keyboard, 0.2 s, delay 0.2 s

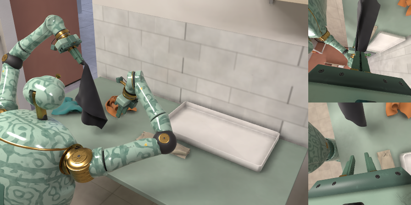R -131 763 1215, -34 91 23, 57 1 82, 30. L -325 569 1355, 59 70 -39, 56 -1 83, 3. Base. Camera 972, 1 50 87, 100 -2 0

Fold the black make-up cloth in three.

-
